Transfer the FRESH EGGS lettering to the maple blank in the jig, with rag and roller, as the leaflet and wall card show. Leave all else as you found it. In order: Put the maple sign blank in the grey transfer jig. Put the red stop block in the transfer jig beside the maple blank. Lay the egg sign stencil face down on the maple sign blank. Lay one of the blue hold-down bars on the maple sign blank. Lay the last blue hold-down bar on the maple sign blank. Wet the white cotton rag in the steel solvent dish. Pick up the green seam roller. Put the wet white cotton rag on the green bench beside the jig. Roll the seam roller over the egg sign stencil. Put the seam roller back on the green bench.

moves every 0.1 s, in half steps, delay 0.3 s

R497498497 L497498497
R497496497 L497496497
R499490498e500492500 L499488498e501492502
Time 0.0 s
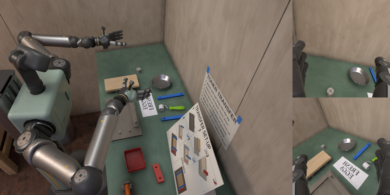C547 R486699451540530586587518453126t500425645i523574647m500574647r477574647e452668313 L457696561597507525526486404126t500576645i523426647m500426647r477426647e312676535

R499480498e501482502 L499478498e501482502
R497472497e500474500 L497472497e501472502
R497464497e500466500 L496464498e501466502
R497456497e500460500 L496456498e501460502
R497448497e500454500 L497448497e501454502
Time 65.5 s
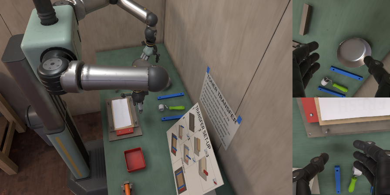C547 R487740449500600500479500598046t500467645i523531646m500531646r477531646e507628391 L507730534498600500580502559082t500553645i523453647m500453647r477453647e453631570

L564524427502448499500t500491500i500505500m500505500r500505500
L562524428502450499500t500491500i500505500m500505500r500505500
L562522428500450497500t500490500i500504500
L562526428502448499500t500490500m500503500r500503500
L556530436502448499500t500492498i500506499m500506499r500506499
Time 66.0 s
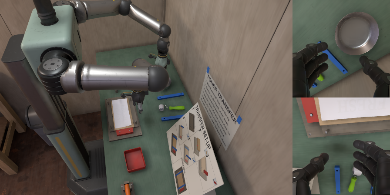C547 R487740449500600500479500598046t500467645i523531646m500531646r477531646e507628391 L524736517498600500547501588058t500543646i523467647m500467647r477468647e467638553

L539546453502450499500t500499500i500501500m500501500r500501500
L522560473502454499500t500498500
L507556489500464497500
L497544500500474497500t500498500i500499500r500499500
L495522504
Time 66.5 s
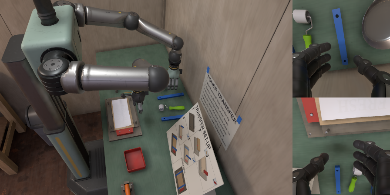C547 R487740448500600500479500598046t500467645i523531646m500531646r477531646e507628391 L540745499499600500500500600042t500532645i523472647m500472647r477473647e477646525

hold
hold
hold
hold
hold
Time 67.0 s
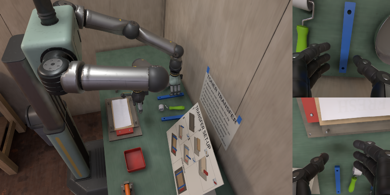C547 R487740449500600500479500598046t500467645i523531646m500531646r477531646e507628391 L542755498500600500481500598042t500531645i523471647m500471647r477471647e477652516

L496496498
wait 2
L493500501
L480516507
L468534514
L470546515
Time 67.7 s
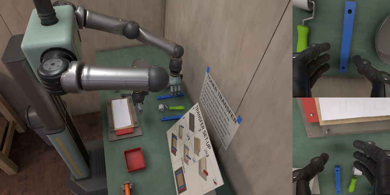C547 R487740449500600500479500598046t500467645i523531646m500531646r477531646e507628391 L542755498500600500481500598042t500531645i523471647m500471647r477471647e477652516

L482548510
L489544502
L494534500
L495518497
hold
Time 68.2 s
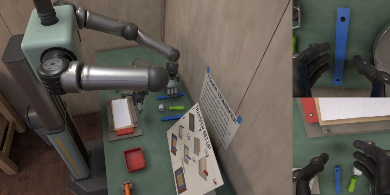C547 R487740449500600500479500598046t500467645i523531646m500531646r477531646e507628391 L537764500500600500481500598042t500531645i523471647m500471647r477471647e474657519

hold
hold
L493498501t500496500i500504500m500504500r500503500
L493496501t500493500i500507500m500507500r500507500
Lt500490500i500510500m500510500r500510500
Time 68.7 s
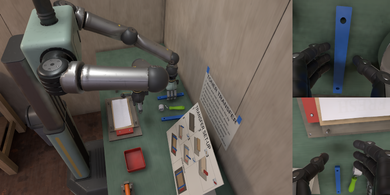C547 R487740448500600500479500598046t500467645i523531646m500531646r477531646e507628391 L537769500500600500481500598042t500531645i523471647m500472647r477471647e474660513

Lt500488500i500511500m500511500r500511500
L494496500t500488500i500507500m500505500r500510500
Lt500495500i500500499m500499500r500501500
Lt500499499i500502499m500502499r500501499
Lt500489495i500508497m500508497r500507497
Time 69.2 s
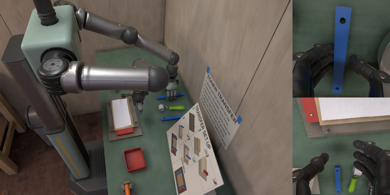C547 R487740449500600500479500598046t500467645i523531646m500531646r477531646e507628391 L537769500500600500481500598026t500523645i523480647m500480647r477480647e474660515

L494496500t500478490i500514496m500514496r500514495
Lt500470484i500517494m500517494r500518493
hold
Li500516494
Lm500516494
hold
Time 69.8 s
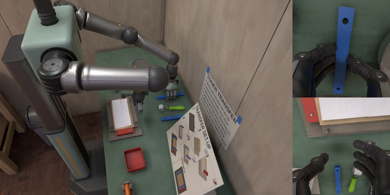C547 R487740449500600500479500598046t500467645i523531646m500531646r477531646e507628391 L537769500500600500481500598016t500518645i523484646m500484646r477484646e474660515

hold
L494494500
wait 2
Lt500478489i500513495m500512495r500513495
Lt500492497i500504499m500504499r500504499
Lt500501500i500499500m500499500r500499500
hold
Li500499500m500499500r500499500
Lt500500499
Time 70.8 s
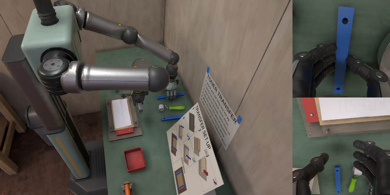C547 R487740449500600500479500598046t500467645i523531646m500531646r477531646e507628391 L537769500500600500481500598017t500518644i523484646m500483646r477483646e474660515

Lt500502500i500497500m500497500r500497500
Lt500507500i500494500m500494500r500494500
L494496500t500508500i500494500m500494500
Lt500505500r500496500
hold
Li500499500
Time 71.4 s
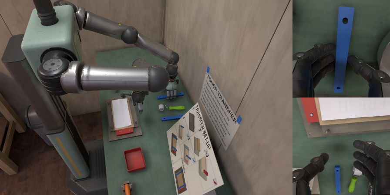C547 R487740449500600500479500598046t500467645i523531646m500531646r477531646e507628391 L537768500500600500481500598028t500523645i523478647m500478647r477478647e474660515

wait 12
L494502500
L494506500
L493504501
L493504501
Lm500499500r500499500
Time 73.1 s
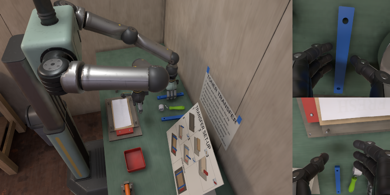C547 R487740449500600500479500598046t500467645i523531646m500531646r477531646e507628391 L537769500500600500481500598034t500527645i523475647m500475647r477476647e474660514

hold
Lt500499500i500502500m500502500r500501500
Lt500496500i500505500m500505500r500505500
Lt500492500i500509500m500509500r500509500
Lt500489500i500511500m500511500r500511500
Lt500489500i500505500m500505500r500505500
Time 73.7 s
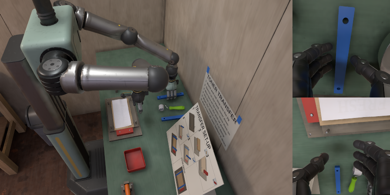C547 R487740448500600500479500598046t500467645i523531646m500531646r477531646e507628391 L537769500500600500481500598033t500527645i523476647m500477646r477476646e474660514

Lt500495500i500505500m500499500r500499500
Lt500495498i500503499m500503499r500503499
Lt500484493i500510496m500511496r500511496
Lt500474487i500516494m500517494r500517494
Lt500472485i500517493m500517493r500517493
Lt500472485i500517493
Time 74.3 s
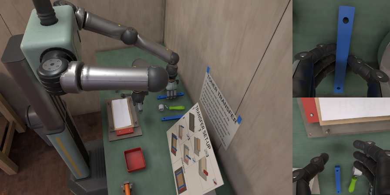C547 R487740448500600500479500598046t500467645i523531646m500531646r477531646e507628391 L537769500500600500481500598019t500520645i523484647m500483647r477483647e474660514

hold
hold
R512492480502500493500 L493474501
R528486455507500486500 L494438500
R541480431510500478500 L500396500e510444570
R548474412511500472500 L492374497e510432567
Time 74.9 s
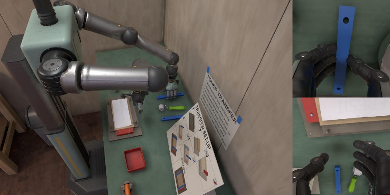C547 R487740448500600500479500598046t500467645i523531646m500531646r477531646e507628391 L537769500500600500481500598016t500518644i523485646m500485646r477485646e474660514

R553470402512500468500 L471378491e500440568
R556470399512500468500 L444398484e492448567
R556472402514500470500 L412442478e485458565
R559472402512500468500 L387478473e481460561
R556472402512500468500 L372500470e481476548
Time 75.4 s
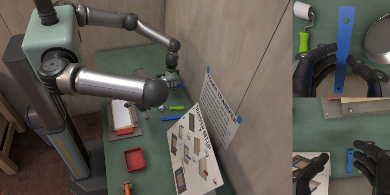C547 R499734430520598509479495598046t500467645i523531646m500531646r477531646e504622366 L535745499501600500481500598016t500518644i523485646m500485646r477485646e474647534

R556470402512500468500 L372500470e485482534
R554474404514500470500e347534376 L368502468e487494524
R551476412512500471500e357540409 L373500469500498500500e493490514
R543480427509500477500e392526445 L372502470e498494507
R531484447506500482500e433510471 L372502470e500508497
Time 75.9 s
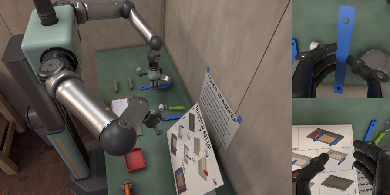C547 R516727404546586521477489597046t500467645i523531646m500531646r477531646e477623324 L505739492500600500481500598016t500518644i523485646m500485646r477485646e469638550

R514490480 L376502472e507510486
R503496497 L377504473e517504467
L383514474e517520459
R497500500 L395528476e510542460
L439542487e499546477
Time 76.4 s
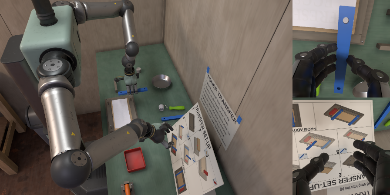C547 R526722388561575527475486596046t500467645i523531646m500531646r477531646e452628309 L470740483501600500480500598016t500518644i523485646m500485646r477485646e468639550

L476548497500500503500e491540492
L497532503e491522502
Le495506504
hold
hold
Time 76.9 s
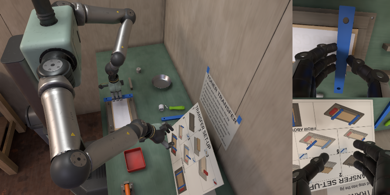C547 R526722388561575527475486596046t500467645i523531646m500531646r477531646e451628309 L450749478500600500480500598016t500518644i523485646m500485646r477485646e470648543

hold
L497496500500500497500
R497498503
R497496505
hold
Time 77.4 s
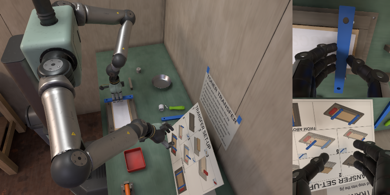C547 R526722388561575527475486596046t500467645i523531646m500531646r477531646e452628309 L450751478499600500480500598016t500518644i523485646m500485646r477485646e469649543

hold
hold
L496504511
L496512520500498500500
L495514522
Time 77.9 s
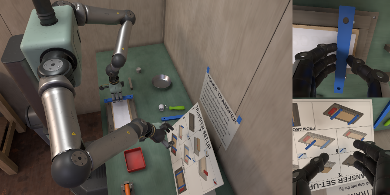C547 R526722389561575527475486596046t500467645i523531646m500531646r477531646e452628309 L450751478500600500480500598016t500518644i523485646m500485646r477485646e470649543

L497512521500498500500
L498504513
L498498504
hold
hold
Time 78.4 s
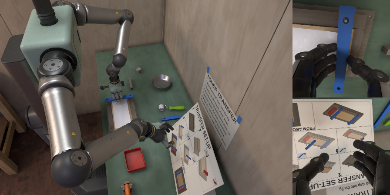C547 R526722389561575527475486596046t500467645i523531646m500531646r477531646e452628309 L450754483500600500478500598016t500518644i523485646m500485646r477485646e467651547

hold
hold
L500498503
L503500503
hold
hold
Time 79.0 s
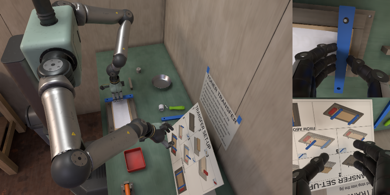C547 R526722389561575527475486596046t500467645i523531646m500531646r477531646e452628309 L450754483500600500478500598016t500518644i523485646m500485646r477485646e466651548

hold
L496502501
L496508501
L494510500
L494508500
L496504501
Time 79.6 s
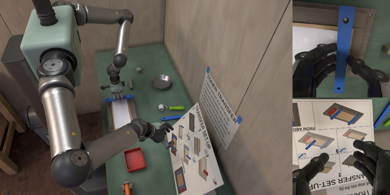C547 R526722389561575527475486596046t500467645i523531646m500531646r477531646e452628309 L450755483500600500478500598016t500518644i523485646m500485646r477485646e466651548

hold
hold
L497506503
L497516503e499506498
L497518503e497508497
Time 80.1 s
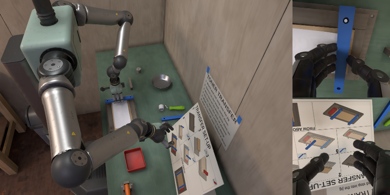C547 R526722389561575527475486596046t500467645i523531646m500531646r477531646e452628309 L450757483500600500478500598016t500518644i523485646m500485646r477485646e466653547

L498516501e497508497
L498508501e497504500
hold
hold
hold
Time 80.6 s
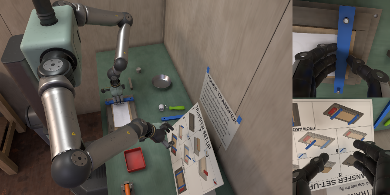C547 R526722389561575527475486596046t500467645i523531646m500531646r477531646e452628309 L450762483500600501478499598016t500518644i523485646m500485646r477485646e465655547

L497500503t500482492i500511496m500511496r500511496
Lt500496498i500503499m500503499r500503499
L498498501t500501500i500499500m500499500r500499500
hold
L497498503i500499500m500499500r500499500
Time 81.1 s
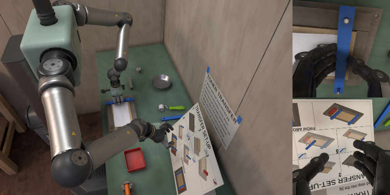C547 R526722388561575527475486596046t500467645i523531646m500531646r477531646e452628309 L450762483500600500478500598017t500519644i523485646m500485646r477484646e465655547

Lt500500499i500499500m500499500r500499500
Lt500503500i500496500m500496500r500496500
L497498500t500507500i500491500m500492500r500492500
Li500492500r500492500
Lt500504501i500496500m500496500r500495500
Li500499500r500499500
hold
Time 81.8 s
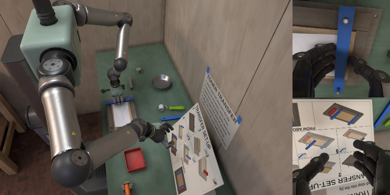C547 R526722389561575527475486596046t500467645i523531646m500531646r477531646e452628309 L450762483500600500478500598026t500523644i523479647m500479647r477479646e465655547

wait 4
R484506524498500504500t500502500i500498500m500498500r500498500 L498472501
R468516551496500511500t500503500i500499500m500499500r500499500e548514522 L498442501497500500500
R454524579493502516500t500509498i500496499m500496499r500496499e583518542 L501414504490498501500e500444537
R444532595490502522500t500501500i500500501m500500501r500500501 L502402511480494501500e477426572
R461528596490502522500t500505499i500497500m500497500r500497500e620524585 L513424531472492501500e436428610
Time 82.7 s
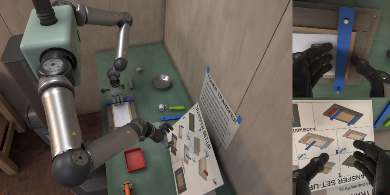C547 R525723390560576527475486596045t500467645i523530646m500531646r477531646e454628310 L450759482500600500478500598034t500527645i523475647m500475647r477475646e465654547

R480524591493502522500t500497501i500501500m500501500r500500501e605536592 L526454552467490499500e389448632
R492522586493504522500e597534601 L533468564465488496500e356464631
R516520584491504521500t500497501i500501500m500501500r500501500 L538474573467486489500
R540520581490502522500 L542480580470482481500
R560520583491502523500 L547480586478480471500
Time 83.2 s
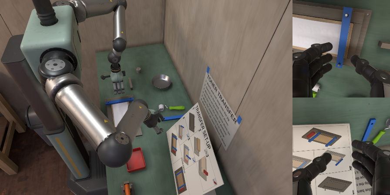C547 R515732415543588520479489597039t500472644i523528646m500528646r477528647e485637333 L454739490501598478471522593034t500527645i523475647m500475647r477475646e444636577

R574520584492504525500 L551478593490480464500
R581520586491502526500 L555476598503482458500
R580520584490502525500e538502643 L554478594517486459500
R571526574490502522500e523508641 L552478585526492462500
R554544557491502521500e509510637 L550478581532496467500
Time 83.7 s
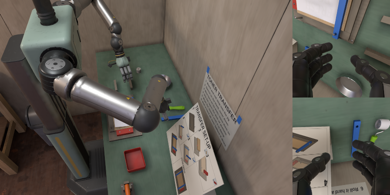C547 R527737435526596511483493598042t500470645i523529646m500529646r477529647e500639359 L466733509525589461465546582034t500527645i523475647m500475647r477475646e409632591

R537556537493502519500e498510630 L549478579535500470500
R523552517496502514500e491518600 L550476581539506472500
R507548502498502510500 L548478580540508476500
R499530496498502504500 L539480564531506481500
L528486542522504486500
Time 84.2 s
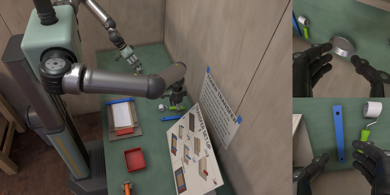C547 R544748454505600502485499599042t500470645i523529646m500529646r477529647e505641397 L482727535556581484475535590034t500527645i523475647m500475647r477475646e392630592

L514492522
L504496505504502499500
L499498498502500499500
hold
hold
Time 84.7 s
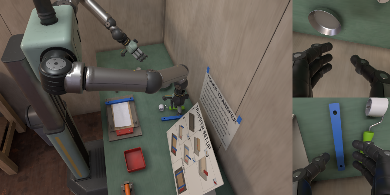C547 R545754455500600500486500599042t500470645i523529646m500529646r477529647e503645406 L491724550567574500484515597034t500527645i523475647m500475647r477475646e390629592

hold
hold
R499498496 L498498494
R499498493 L498498491
hold
hold
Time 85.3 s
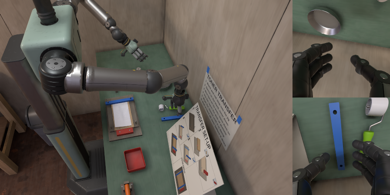C547 R545754455500600500486500599042t500470645i523529646m500529646r477529647e503645405 L491724550567574500484515598034t500527645i523475647m500475647r477475646e389629592

hold
R492520494
R489544491
R489552491500498500500
R492550494
R493544495
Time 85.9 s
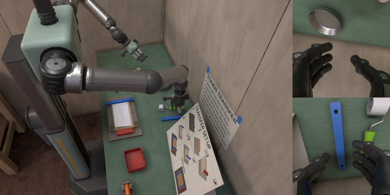C547 R544758453500600500486500599042t500470645i523529646m500529646r477529647e502648406 L491724550567574500484515598034t500527645i523475647m500475647r477475646e390629592

R496534498
R497518497
hold
hold
R497502497
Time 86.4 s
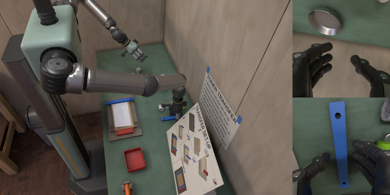C547 R544769453500600500485500599042t500470645i523529646m500529646r477529647e499655410 L491724550567574500484515598034t500527645i523475647m500475647r477475646e390629592

hold
Rt500502500i500499500m500499500r500498500
R497498497t500505500i500495500m500495500r500495500
R497496497t500509500i500492500m500492500r500491500
Rt500511500i500490500m500490500r500489500
Rt500512500i500489500m500489500r500489500
Rt500505498i500498499m500498499r500497499
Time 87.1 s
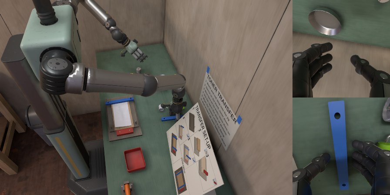C547 R544769453500600500485500599039t500471645i523528646m500528646r477528647e499655410 L491724550567574500484515598034t500527645i523475647m500475647r477475646e390629592

Rt500516493i500492497m500492497r500492497
Rt500525487i500487495m500487495r500486494
Rt500527486i500485495m500485495r500484494
Ri500485495m500485495r500484494
Rt500526486
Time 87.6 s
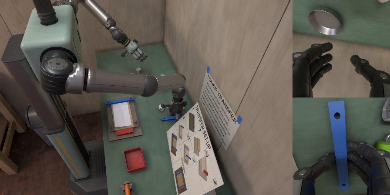C547 R544769453500600500485500599017t500482644i523518646m500518646r477518646e499655410 L491724550567574500484515598034t500527645i523475647m500475647r477475646e390629592

hold
hold
hold
hold
hold
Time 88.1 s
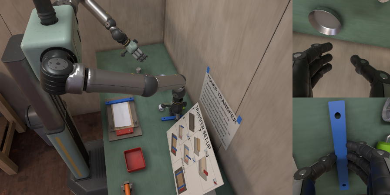C547 R544769453500600500485500599016t500483643i523517646m500517646r477517646e499655410 L491724550567574500484515598034t500527645i523475647m500475647r477475646e390629592

R496494498
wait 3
R497468497
R500436497
R502402496
R493384495e527428458
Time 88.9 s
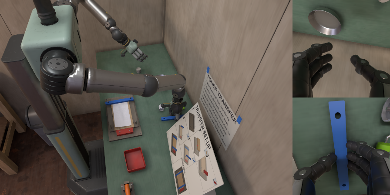C547 R543767453500600500485500599016t500483643i523517646m500517646r477517646e500653408 L491724550567574500484515598034t500527645i523475647m500475647r477475646e390629592

R474386494500498500500e522430449
R444412490e514448446
R413450485500498500500e507476444
R388482480e500498445 L499496498
R374500479501498502500e497510453
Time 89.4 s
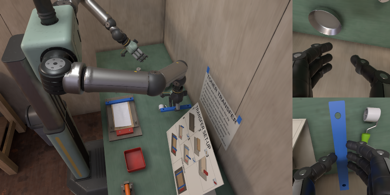C547 R540743452501600500485500599016t500483643i523517646m500517646r477517646e506639397 L491724550567574500484515598034t500527645i523475647m500475647r477475646e390629592

R377500479501496502500e495512460
R378500481e495514475
R374502482498498501500t500525487i500485494m500485494r500484494e496516483
R375502480500498500500e497510497
R374500479500498500500e502498511
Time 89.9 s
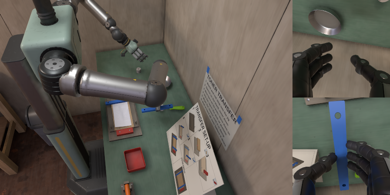C547 R505740447500600500482500598016t500483643i523517646m500517646r477517646e506638380 L491723550567574500484515598034t500527645i523475647m500475647r477475646e390629592

R377500479e501506523
R378504481500496503500e498520531
R389520481e493538532
R415536486500498500500e491548529
R450546490500498500500e487546516
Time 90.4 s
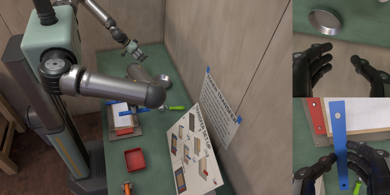C547 R475741442501600500481500598016t500483643i523517646m500517646r477517646e505640382 L491723550567574500484515598034t500527645i523475647m500475647r477475646e390630592

R480548496e489536502
R497528497e495518497
Re499504498
hold
R499496498
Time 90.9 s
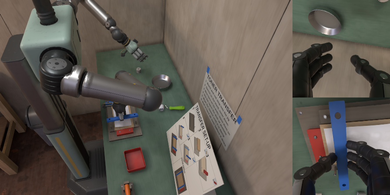C547 R460752439500600500479500598016t500483643i523517646m500517646r477517646e502652388 L491724550567574500484515598034t500527645i523475647m500475647r477475646e390629592

R499498496
R501502486
R504504473
R504506468
R502506472
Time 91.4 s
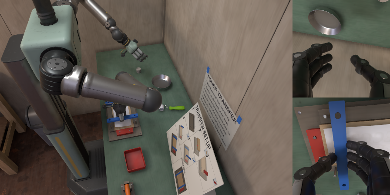C547 R460753438500600500479500598016t500483643i523517646m500517646r477517646e502652386 L491723550567574500484515598034t500527645i523475647m500475647r477475646e390629592

R502502480500498500500
hold
hold
hold
hold
